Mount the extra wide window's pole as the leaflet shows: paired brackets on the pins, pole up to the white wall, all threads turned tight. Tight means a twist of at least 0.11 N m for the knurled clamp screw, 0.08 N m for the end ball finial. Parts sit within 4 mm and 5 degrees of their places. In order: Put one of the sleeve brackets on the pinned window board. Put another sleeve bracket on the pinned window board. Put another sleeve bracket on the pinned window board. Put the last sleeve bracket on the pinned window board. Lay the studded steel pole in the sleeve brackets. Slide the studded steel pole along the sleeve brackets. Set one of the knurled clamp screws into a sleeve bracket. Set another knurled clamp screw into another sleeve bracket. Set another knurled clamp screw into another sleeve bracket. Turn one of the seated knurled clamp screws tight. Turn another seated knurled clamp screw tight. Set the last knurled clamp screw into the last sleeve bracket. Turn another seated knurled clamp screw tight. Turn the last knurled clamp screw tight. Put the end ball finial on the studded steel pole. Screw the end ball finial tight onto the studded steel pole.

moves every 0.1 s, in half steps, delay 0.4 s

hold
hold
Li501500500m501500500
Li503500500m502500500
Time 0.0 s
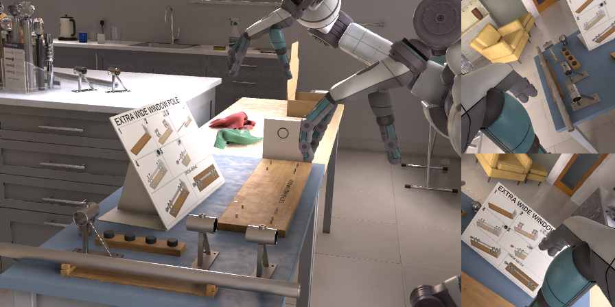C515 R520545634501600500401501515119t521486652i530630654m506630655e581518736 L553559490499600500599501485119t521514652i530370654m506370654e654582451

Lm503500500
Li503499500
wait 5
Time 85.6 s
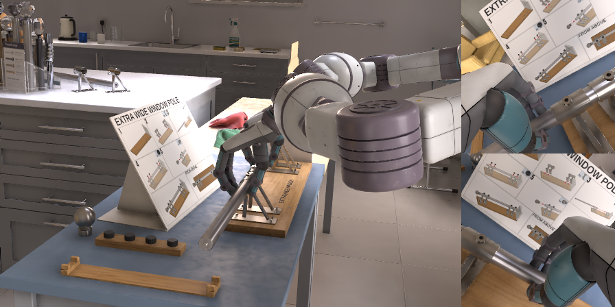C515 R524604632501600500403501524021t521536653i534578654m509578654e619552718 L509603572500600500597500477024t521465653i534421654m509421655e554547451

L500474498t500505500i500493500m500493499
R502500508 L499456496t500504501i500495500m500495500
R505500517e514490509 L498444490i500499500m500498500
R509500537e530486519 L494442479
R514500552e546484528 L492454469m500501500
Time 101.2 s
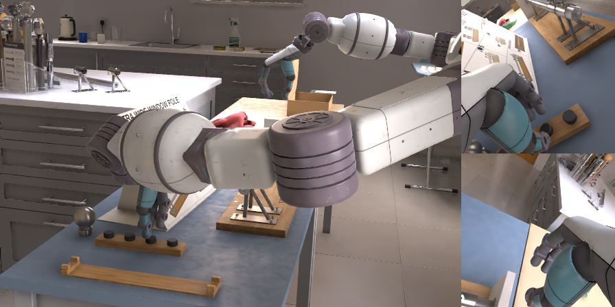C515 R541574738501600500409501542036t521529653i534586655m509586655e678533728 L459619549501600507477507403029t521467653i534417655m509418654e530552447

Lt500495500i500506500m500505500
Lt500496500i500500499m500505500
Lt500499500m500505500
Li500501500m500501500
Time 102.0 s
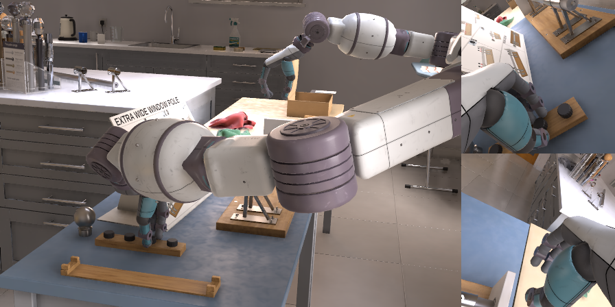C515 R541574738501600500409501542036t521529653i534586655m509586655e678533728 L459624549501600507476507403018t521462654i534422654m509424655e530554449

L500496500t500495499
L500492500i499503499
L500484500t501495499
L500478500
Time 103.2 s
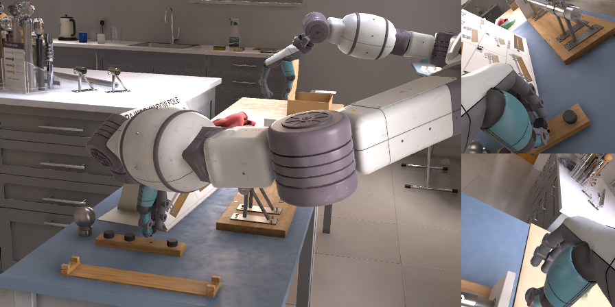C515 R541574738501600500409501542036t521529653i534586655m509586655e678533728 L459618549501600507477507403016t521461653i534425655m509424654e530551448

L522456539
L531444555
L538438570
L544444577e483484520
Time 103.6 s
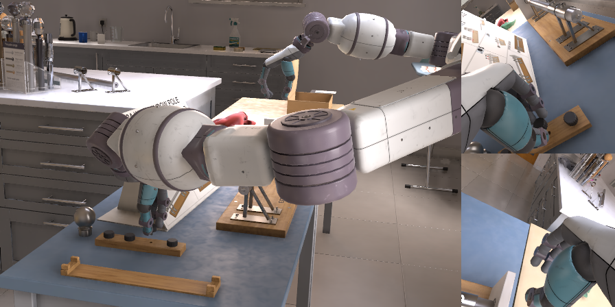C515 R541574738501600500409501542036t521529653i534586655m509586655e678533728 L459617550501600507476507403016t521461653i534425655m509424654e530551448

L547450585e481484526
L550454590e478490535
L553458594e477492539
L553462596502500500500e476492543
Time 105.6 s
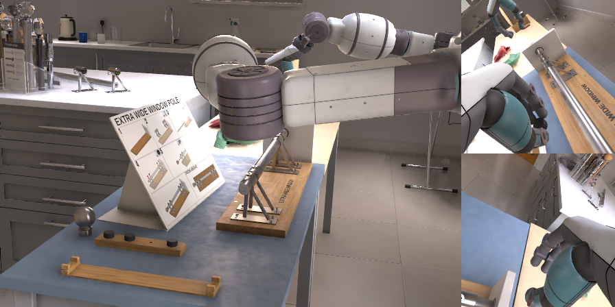C515 R541574738501600500409501542036t521529653i534586655m509586655e678534728 L510583642502600507477507403016t521461653i534425655m509424654e509542500

L556500601e511492600
L556504597e517498595
L553508592e520502590
L549516586e522506583
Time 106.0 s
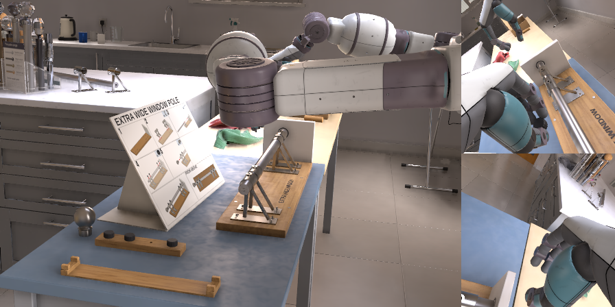C515 R541574738501600500409501542036t521529653i534586655m509586655e678534728 L521582663502600507476507403016t521461653i534425655m509424654e509540519

L543528573e522512571
L534530561e519512557
L519528537
L509518517
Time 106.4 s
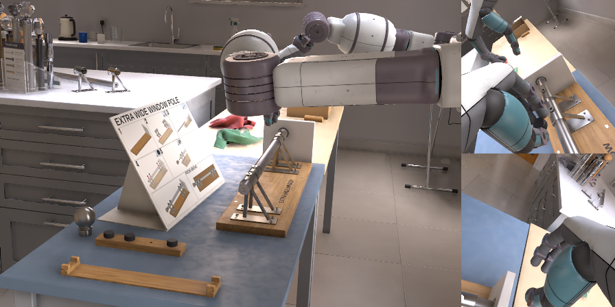C515 R541574738501600500409501542036t521529653i534586655m509586655e678533728 L532583683502600507476507403016t521461653i534425655m509424654e512539540

L501510504
L500504500502500500500t501495499i499503499m499502499
hold
hold
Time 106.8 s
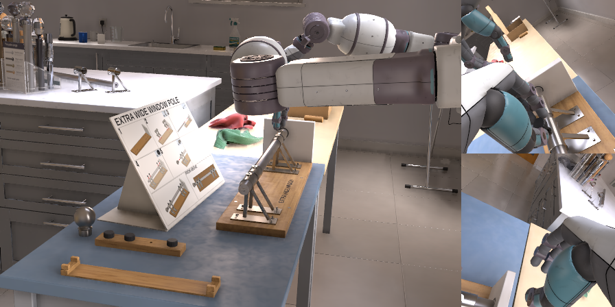C515 R541575738501600500409501542036t521529653i534586655m509586655e678534728 L538589694502600507476507403016t521461653i534425655m509424654e516542553

L500502500t501495499
L500504500
L500506498
L500510498
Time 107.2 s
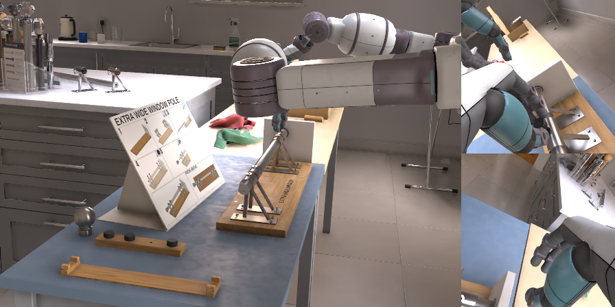C515 R541574738501600500409501542036t521529653i534586655m509586655e678534728 L538590694502600508477508403016t522461653i534425655m509424654e516543553

L500512498
L500512500
L500510500
hold
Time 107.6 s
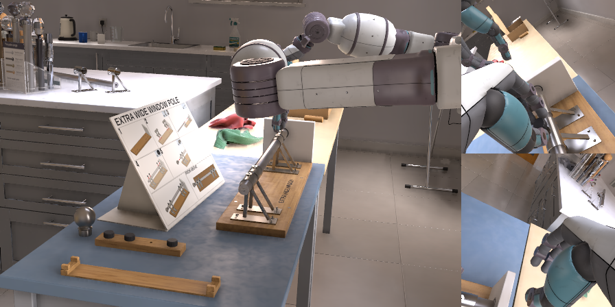C515 R541574738501600500409501542036t521529653i534586655m509586655e678534728 L538590694502600508477508403016t522461653i534425655m508425654e516543553

hold
L500500500
hold
hold
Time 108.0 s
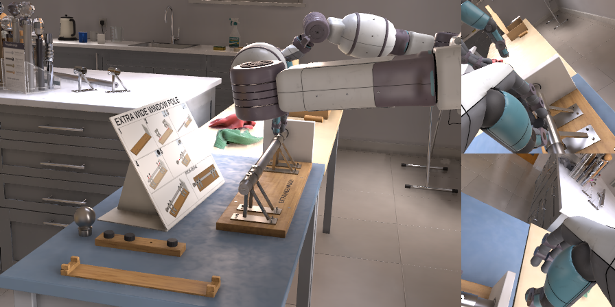C515 R541574738501600500409501542036t521529653i534586655m509586655e678534728 L538593694502600508476508403016t522461653i534425655m508425654e516544553

R507500515 L500502500
R517500533e514492499 L500504500t500496499i500502499m500501500
R527500556e526486499 Lt500499500i500501500
R531500565e526488499 Lt500501500i499500500m500499500
R530502559e522498498 Li500499500
R521500545 Lt500501500m500499500
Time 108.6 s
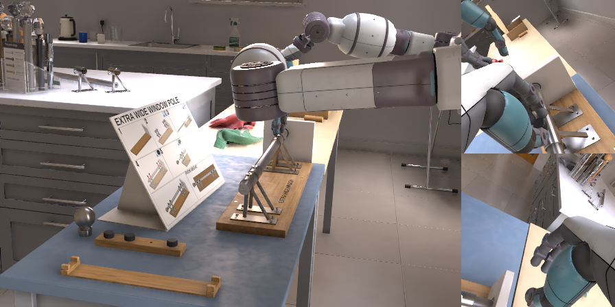C515 R542574740501600500409501542036t521529653i534586655m509586655e678534728 L538593694502600508477508403016t522461653i534425655m508425654e516545552

R511500524 L500494498t500501500i500499500m500498500
L496488493t500503500i500497500m500496500
L487478474t500505500i500494500m500494500
L477480454t500504500i500494500
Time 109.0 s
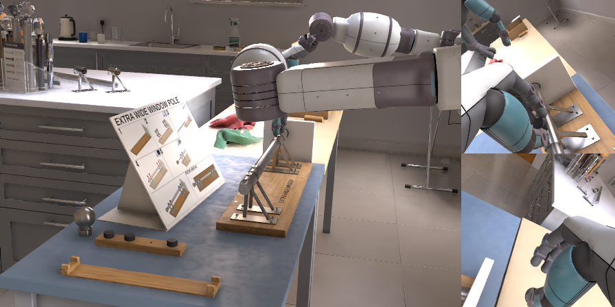C515 R547574752501600499409501542036t521529653i534586655m509586655e683532728 L538593694502600508477508403018t521462653i533424655m508424654e516545552

L465490425t500502500e475494425
L457500406500500500500e474498407
R500500500 L451508397i500501500e478504396
L451510395e484510395
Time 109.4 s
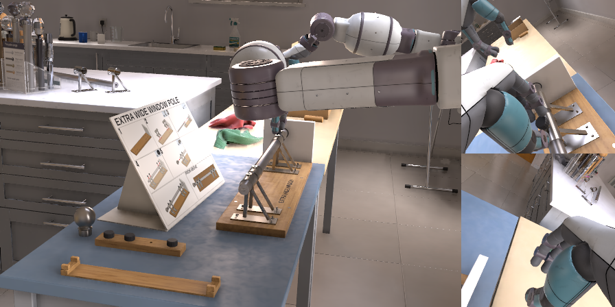C515 R548574754501600499409501542036t521529653i534586655m509586655e684532728 L537590690502600508477508403027t521466653i534419655m509418654e515544550

L451514395e488508396
L451514395
L449512396
L449514394e502508398
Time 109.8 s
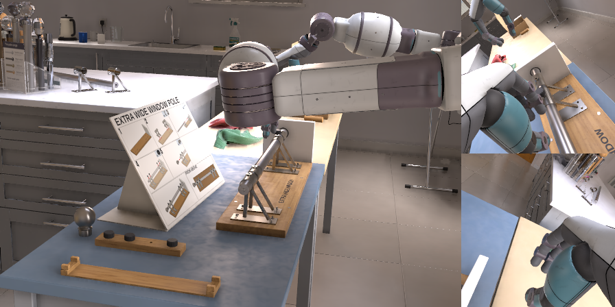C515 R548574754501600500409501542036t521529653i534586655m509586655e684532728 L528591672501600509477509403030t521467653i534417655m509417654e511543533

L449518394e507504401
L451516395e511502402
L451516395e514504406
L451518394e518506407
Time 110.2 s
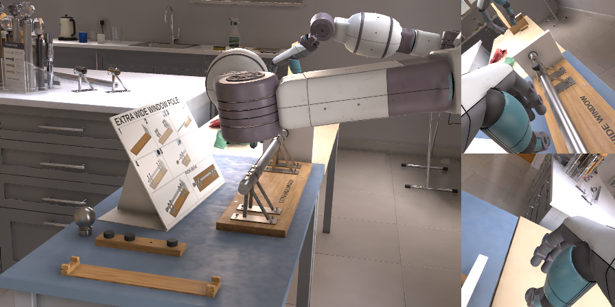C515 R548574754501600500409501542036t521529653i534586655m509586655e684532728 L518593650501600509477509403029t521467653i534418655m509417654e509546511

L448520390498500500500e522504406
L446518388e527502407
L447522388e530504413
L448520392e531500419
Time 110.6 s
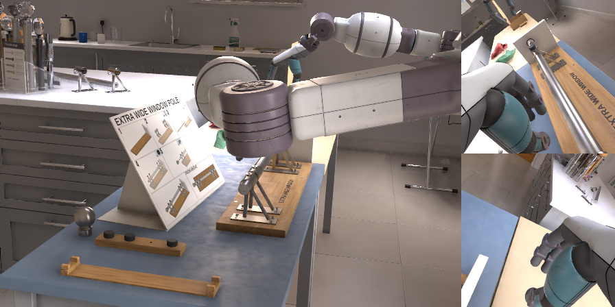C515 R548574754501600500409501542036t521529653i534586655m509586655e684532728 L508597628501600509477509403029t521467653i534418655m509417654e512547490

L451522395e532500424
L451524395e531500431
R500500500 L451522395e532498435
L451524395e533496439
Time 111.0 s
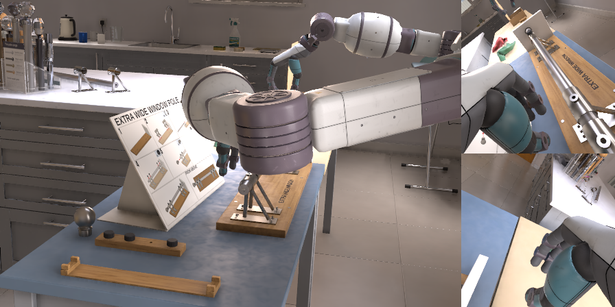C515 R548574754501600500409501542036t521529653i534586655m509586655e684532728 L498600605501600508477508403029t521467653i534418655m509417654e518548470

L451524397
L452530399
L452534399
L452534401e525496462
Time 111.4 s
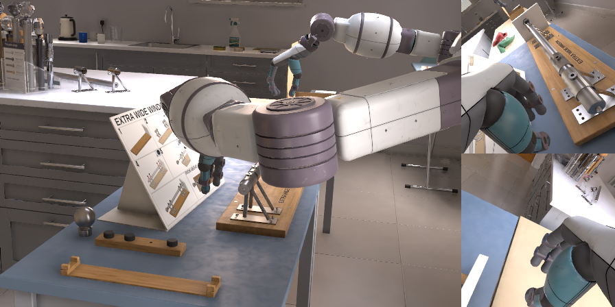C515 R548574754501600500409501542036t521529653i534586655m509586655e684532728 L488605583501600508476508403029t521467653i534418655m509417654e525548455

L458536408498500500500
L464534421
L474530442
L481520465
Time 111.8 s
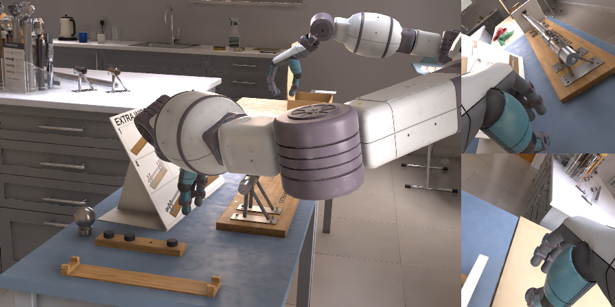C515 R548574754501600500409501542036t521529653i534586655m509586655e684532728 L478611562501600508476508403029t521467653i534418655m509417654e532548444

L491510483498500500500
hold
hold
hold
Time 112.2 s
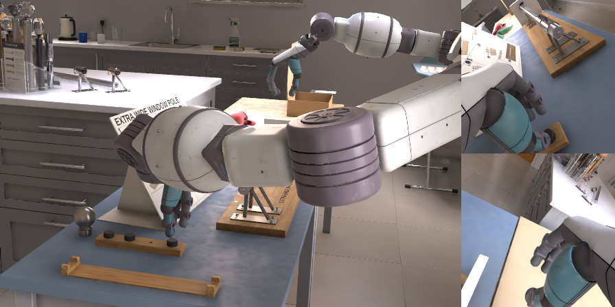C515 R548574754501600500409501542036t521529653i534586655m509586655e684532728 L472617548501600508477508403029t521467653i534418655m509417654e536548439

L502512500
L502524500
L502532500500498500500
L500528502t500498500i500503500m501501500
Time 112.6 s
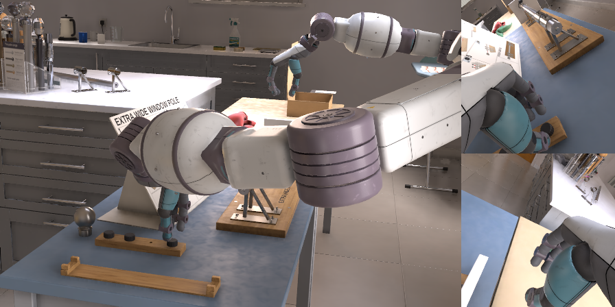C515 R548574754501600500409501542036t521529653i534586655m509586655e684532728 L471619546501600507476507403029t521467653i534418655m509417654e536549439

L500518502t500495500i500506500m501504500
Lt500495500i500506500
Lt500495500i500507499m500505500
Lt500495500i500502499m500505500
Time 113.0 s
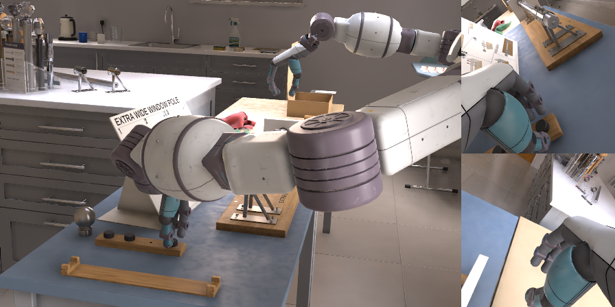C515 R548574754501600500409501542036t521529653i534586655m509586655e684532728 L471623546501600507477507403029t521467653i534418655m509417654e536550439

Lt500495500m500505500
Lt500500499m500505500
Lt500496499i499503500m499501500
Lt501492497i499504499m499502498
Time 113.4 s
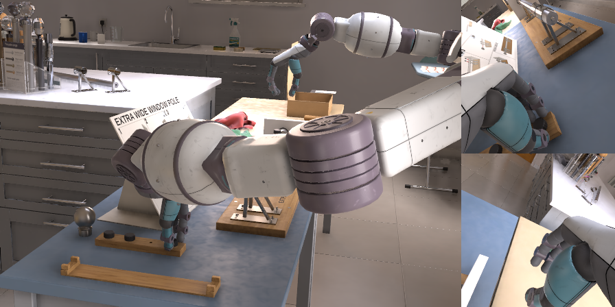C515 R548574754501600500409501542036t521529653i534586655m509586655e684532728 L471625546501600507477507403019t521462653i534424655m509422654e536551439

Lt501493499m500501499
hold
L500498500m500502499
L500492500
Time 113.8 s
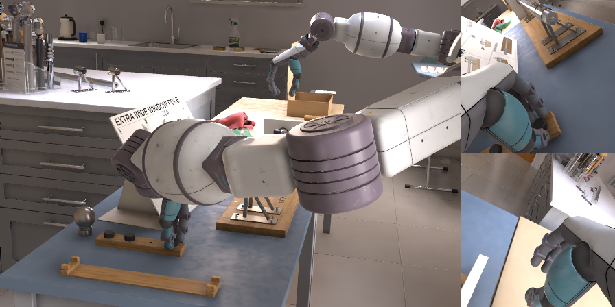C515 R548574754501600500409501542036t521529653i534586655m509586655e684532728 L471625546501600507477507403017t521462653i533425655m509424655e536551439

L500484500
L500476500t500494498e499486496
L500472500e499486496
L498472500e498486498
